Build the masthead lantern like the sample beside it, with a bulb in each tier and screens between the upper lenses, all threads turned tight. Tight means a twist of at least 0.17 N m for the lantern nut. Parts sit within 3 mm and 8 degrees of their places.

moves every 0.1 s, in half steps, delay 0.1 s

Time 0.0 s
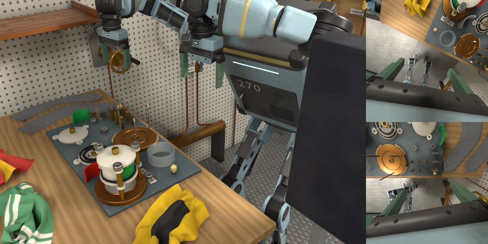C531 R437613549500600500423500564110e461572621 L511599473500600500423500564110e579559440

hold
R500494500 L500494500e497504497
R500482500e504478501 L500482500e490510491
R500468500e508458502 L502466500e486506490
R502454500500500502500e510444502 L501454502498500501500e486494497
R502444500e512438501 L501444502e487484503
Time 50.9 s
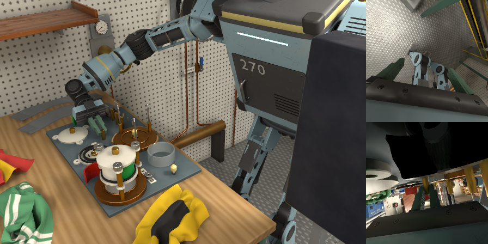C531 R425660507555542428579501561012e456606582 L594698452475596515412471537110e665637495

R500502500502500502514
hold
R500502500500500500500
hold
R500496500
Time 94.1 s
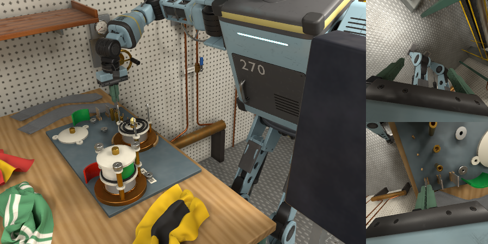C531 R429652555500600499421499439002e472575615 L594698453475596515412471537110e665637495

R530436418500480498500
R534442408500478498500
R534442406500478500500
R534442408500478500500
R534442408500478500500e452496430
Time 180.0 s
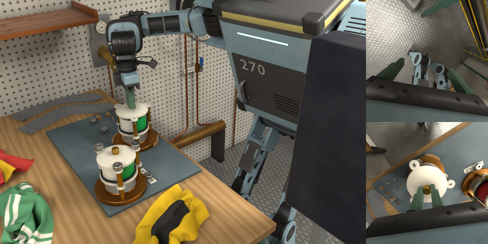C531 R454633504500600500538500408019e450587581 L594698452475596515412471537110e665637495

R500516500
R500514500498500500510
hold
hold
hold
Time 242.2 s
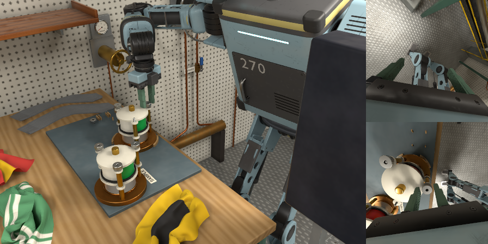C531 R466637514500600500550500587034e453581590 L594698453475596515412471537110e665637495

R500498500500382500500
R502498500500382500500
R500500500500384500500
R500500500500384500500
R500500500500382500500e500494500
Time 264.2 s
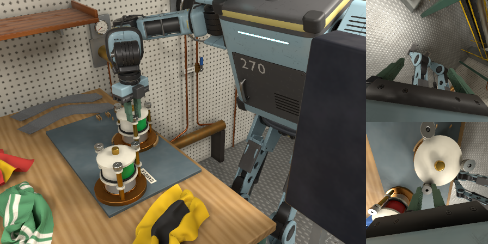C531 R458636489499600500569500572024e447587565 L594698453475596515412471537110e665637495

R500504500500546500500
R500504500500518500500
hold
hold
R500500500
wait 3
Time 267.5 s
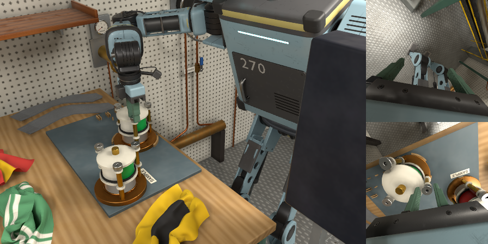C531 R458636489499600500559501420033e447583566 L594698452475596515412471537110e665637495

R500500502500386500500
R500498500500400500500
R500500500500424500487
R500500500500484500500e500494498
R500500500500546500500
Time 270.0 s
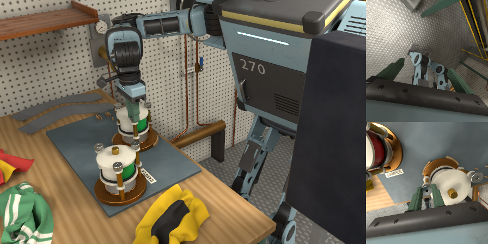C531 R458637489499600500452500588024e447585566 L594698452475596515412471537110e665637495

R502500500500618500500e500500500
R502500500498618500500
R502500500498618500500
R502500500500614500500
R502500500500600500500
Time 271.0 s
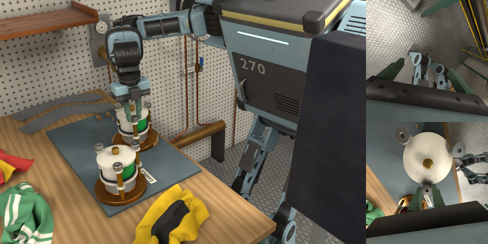C531 R458637490500600500587500549024e447587566 L594698452475596515412471537110e665637495

hold
R502500498500468500510
R502500498500434500500
R500498500500406500500
R498498500500390500500
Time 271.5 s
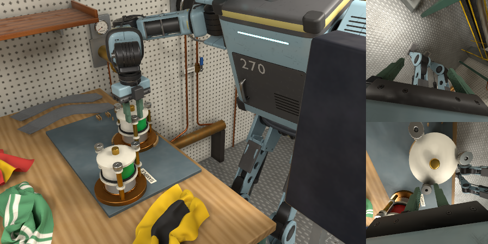C531 R458637489499600500568501573034e447587565 L594698452475596515412471537110e665637495

R498500500500384500500e500492502
R500500500500384500500
R500500500500384500500
R500500500502382500500
R500500500502384500500e498492500
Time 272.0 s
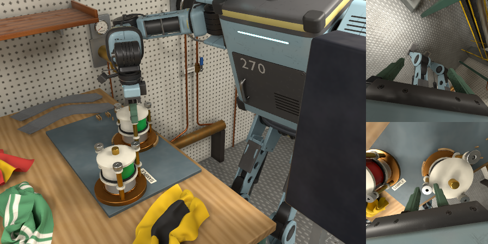C531 R458637489499600499469500595034e447586566 L594698452475596515412471537110e665637495

R500500500502384500500
R500500502502382500500
R500498500500382498500
R500500500500382498500e500492500
R500500500500382500500
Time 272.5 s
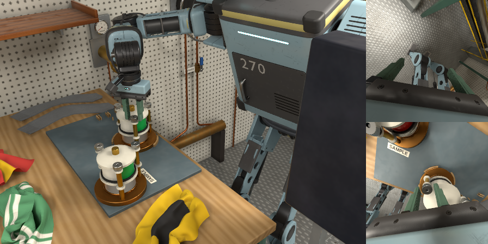C531 R458636489500600500401500517034e447585566 L594698453475596515412471537110e665637495

R500500500500384500500
R500500500502384500500
R500500500500382500500
R500500500500382500500e498492500
R500500500500384500500
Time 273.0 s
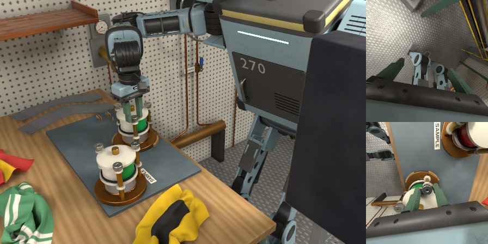C531 R458636489500600500439500421034e447584566 L594698452475596515412471537110e665637495

R500498500500384500500
R500498500500382500500
R500502500500382500500e500494500
R500500500500384500500
R500500500500382500500
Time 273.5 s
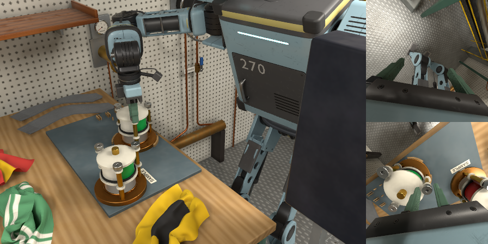C531 R458636489500600500542500409034e446583566 L594698452475596515412471537110e665637495

R500500500500382500500
R500500500500386500500e500494500
R500500500500400500500
R500500500500424500486
R500500500500484500500
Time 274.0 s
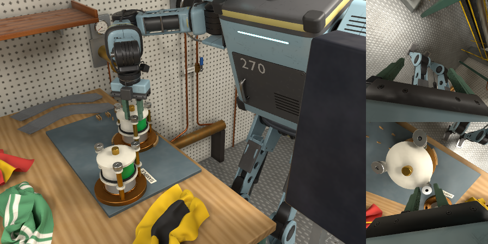C531 R458636489500600500599500485034e446582566 L594698452475596515412471537110e665637495

R500500500500546502500
R500500500500588500500
R500500500500608500500e500500500
R500500500500616500495
R500500500500618500500
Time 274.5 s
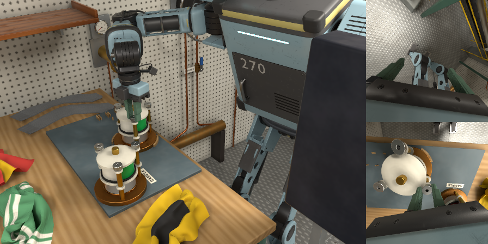C531 R458636489499600500574500433024e447583566 L594698452475596515412471537110e665637495

R500500500500618500500e500500500
R500500500500618502500
R500500500500618502500
R500500500498618500500
R500500500498618500500e500500502
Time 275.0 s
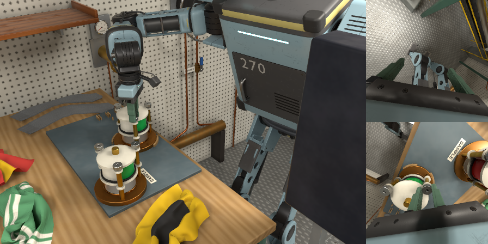C531 R458636489499600500475500403024e447584565 L594698452475596515412471537110e665636495

R500500500498616500500
R500500500500616500500
R500500500500618500500
R500500500500618500500e500500500
R500500502500618500500
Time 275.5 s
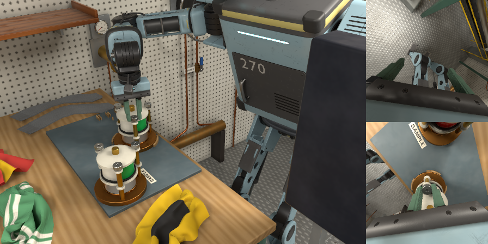C531 R458636489499600500403499477024e447585566 L594698452475596515412471537110e665637495

R500500502500618500500
R500500500500618500500
R500500500500616500500e500500500
R502500500500616502500
R502500500500618502500
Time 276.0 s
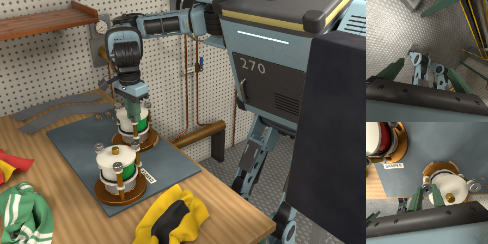C531 R458637489500600500434500575024e447585565 L594698452475596515412471537110e665637495

R502500500500618500500
R502500500498618500500e500500502
R502500500498618500500
R502500500498616500500
R502500500498614500500
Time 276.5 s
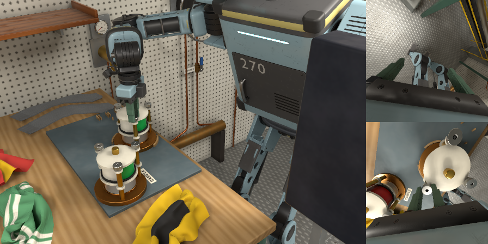C531 R458637489499600500536500593024e447586566 L594698453475596515412471537110e665637495

R502500500498600500500e500500500
R502500500500580500500
R500500500500546500500
hold
hold
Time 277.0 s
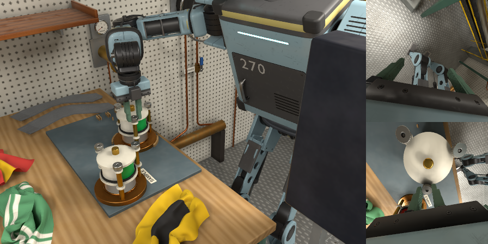C531 R458637489499600500587501549024e447587566 L594698452475596515412471537110e665637495

hold
R500500500500470500510
R500500500500436500509
R500500500500408500500
R500498500500392500500
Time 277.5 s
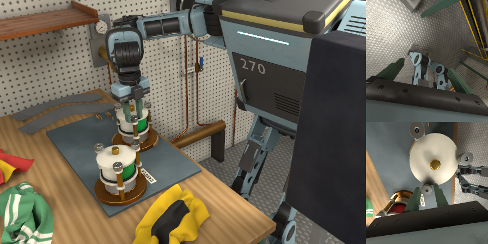C531 R458637489499600500568501573033e447587566 L594698452475596515412471537110e665637495

R500498500500384500500e500492500
R500500500502382500500
R500500500502384500500
R500502500500384500500e498492500
R500500500500384500500
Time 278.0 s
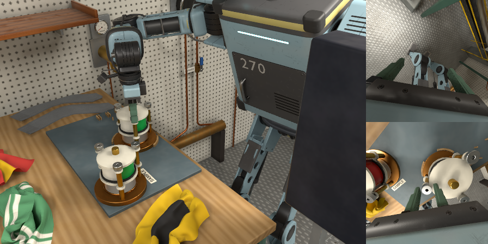C531 R458636489499600500469500595033e447586566 L594698452475596515412471537110e665637495

R500498500502382500500
R500498500502382500500
R500500500502382498500
R500500500500384498500e500492500
R500500500500384500500
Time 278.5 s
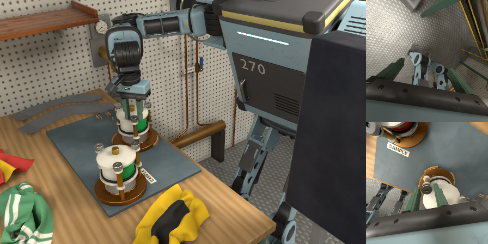C531 R458636489500600500401500517033e447585566 L594698452475596515412471537110e665637495

R500500500500384500500
R502502500502382500500
R500500500500382500500e500494500
R500500500500382500500
R498500500500384500500
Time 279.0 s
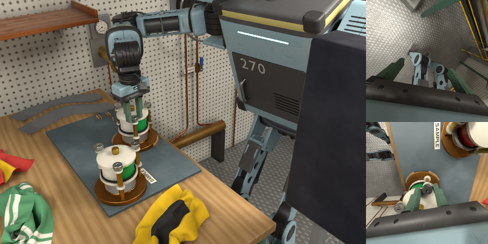C531 R458636489500600500439500421033e447584566 L594698452475596515412471537110e665637495

R500500500500384500500
R500498500500382500500e498490500
R500500500500382500500
R500500500500384500500
R500498500500384500500
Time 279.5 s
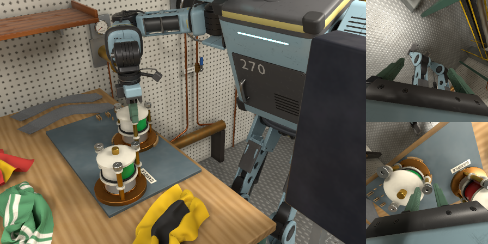C531 R458636489500600500541500409033e446583566 L594698453475596515412471537110e665637495

R500500500502384500500
R500500500502386500500e500494498
R500500500500400500500
R500498500500424500487
R500502500500484500500
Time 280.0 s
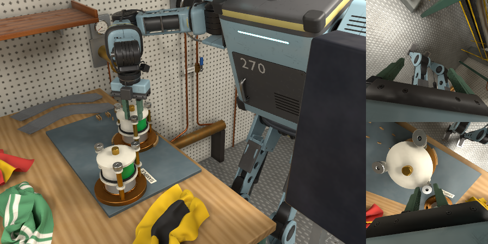C531 R458636489499600500599501484032e446582566 L594698452475596515412471537110e665637495

R500500500498546500500
R500500500498588500500e500498500
R500500500500608500494
R500500500500616500500
R500500500500618500500
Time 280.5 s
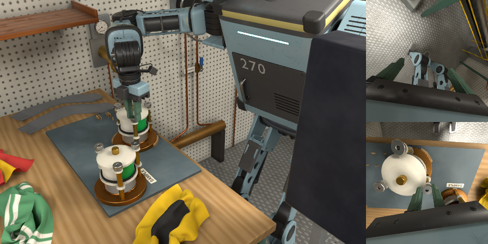C531 R458636490499600500573500432024e446582566 L594698453475596515412471537110e665637495

R500500500500618500500e500500500
R500500500500616500500
R500500500498616500500
R500500500498618502500
R500500500500618500500e500500500
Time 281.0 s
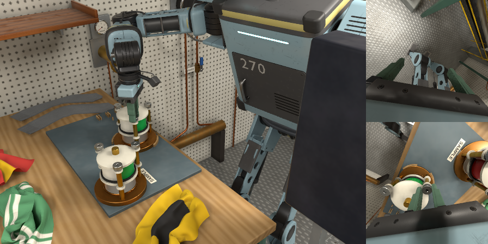C531 R458636489499600500475499403024e447584566 L594698452475596515412471537110e665637495

R500500500500618500500
R500500500500618500500
R500500502500618500500
R500500502500616500500e500500502
R500500502500618500500
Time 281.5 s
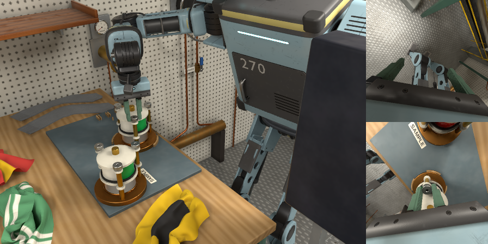C531 R458636489499600500403499478024e447585565 L594698452475596515412471537110e665637495

R500500502500618500500
R500500502500618502500
R502500502500616502500e500500500
R502500500500618500500
R502500500500616500500
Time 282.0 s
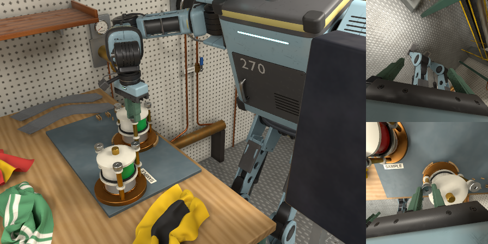C531 R458636489499600500434499575024e447585566 L594698452475596515412471537110e665637495

R502500500498618500500
R502500500498618500500e500500502
R502500500498618500500
R502500500498618500500
R502500500498614500500
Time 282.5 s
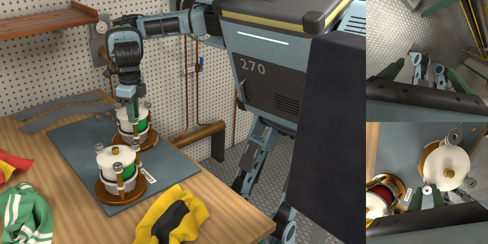C531 R458636489499600500536500593024e447586566 L594698453475596515412471537110e665637495

R502500500498600500500e502502500
R502500500500580500500
R502500500500546500500
hold
R500500500500502500500
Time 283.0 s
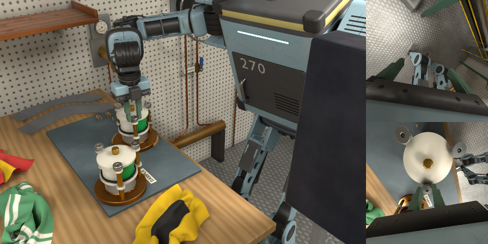C531 R458637490499600500587501548024e447588566 L594698452475596515412471537110e665637495

hold
R500500500500494500510
R502500500500468500509
R502500500500436500500
R500500500500408500500e498492500
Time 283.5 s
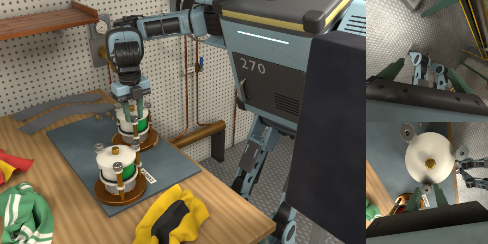C531 R458637490499600500579501562033e447588566 L594698453475596515412471537110e665637495

R498500500500392500500
R498498500500384500500
R500498498500380500500
R500500500502380500500e500494498
R500500500502380500500
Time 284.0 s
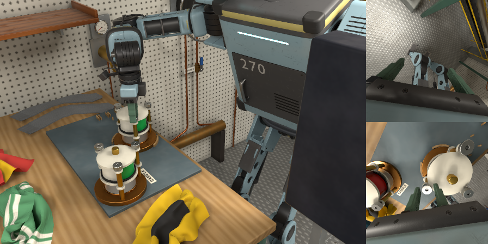C531 R458636489499600500488500599033e447587566 L594698452475596515412471537110e665637495

R500500500500382500500
R502502500500382498500e498494500
R500500500502380500500
R500498500502380500500
R500498500500380500500
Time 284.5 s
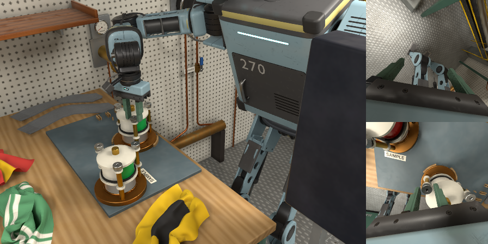C531 R458637489499600500406499535033e447585566 L594698453475596515412471537110e665637495

R500500500500382500500e500492502
R500502500500382500500
R500500500502380500500
R500500500502380500500
R500500500500382500500e500492500
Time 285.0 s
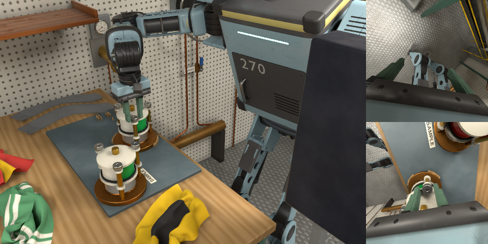C531 R458636490499600500427499432033e447584566 L594698452475596515412471537110e665637495

R500500500500382500500
R498498500500380500500
R500500500502380500500
R500500500502384500500
R500500500500398500500e500494500
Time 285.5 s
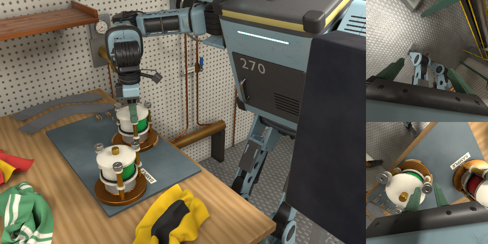C531 R458636489499600500527500404033e447583566 L594698453475596515412471537110e665637495

R500500500500424500467
R500500500500486500500
R500502500500546500500
R500502500500588500500
R500502500498610500500e500500502
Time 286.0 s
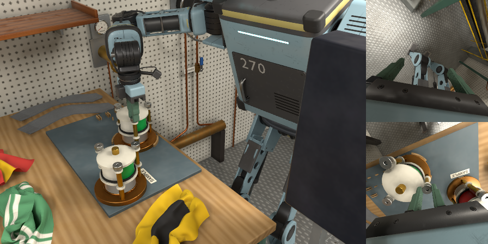C531 R458636489499600500544500410024e447583566 L594698453475596515412471537110e665637495

R500502500498618500500
R500500500498618500500
R500500500500618500500
R500500500500620500500e500500500
R500502500498620500500
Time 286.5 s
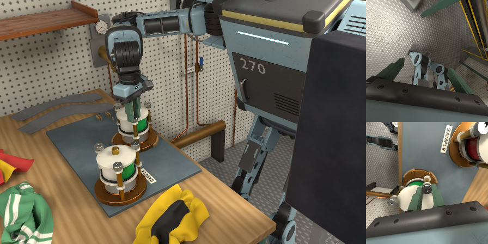C531 R458636489499600500441500419023e447584566 L594698452475596515412471537110e665637495

R500502500498618500500
R500500500500618500500
R500500500500618500500e500500498
R500500500500620502500
R500500500500620502500
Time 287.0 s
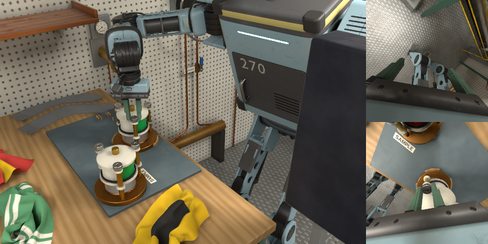C531 R458636489500600500401500515023e447585566 L594698452475596515412471537110e665637495

R500500500500618500500
R500502500500618500500e500500500
R500502500500620500500
R500502500500616500500
R500502500500604500500
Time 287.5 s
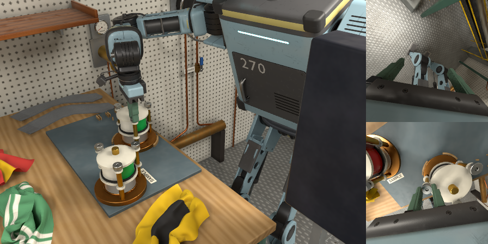C531 R458636489499600500467500595025e447585566 L594698452475596515412471537110e665637495

R500500500498584500500
R500500500500548502500
hold
R500500500500504500500
hold
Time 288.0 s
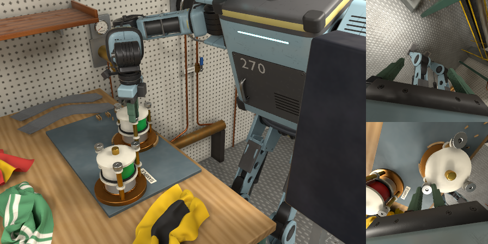C531 R458636489499600500516500599024e447587565 L594698452475596515412471537110e665637495

R500500500500504500500e498492502
R500500500500516500500
R500500500500530500500
R500500500500536500500
R500500500500536500500
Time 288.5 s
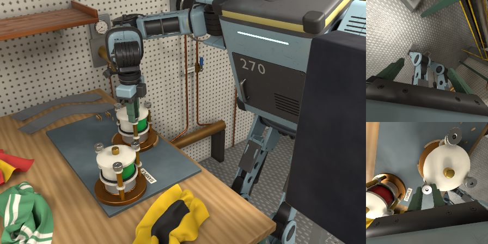C531 R458636489499600500529500596024e447586565 L594698452475596515412471537110e665637495

R500500500500536500500
R500500500500534500500
R500500500500534500500
R500500500498536500500
R500500500500490500500
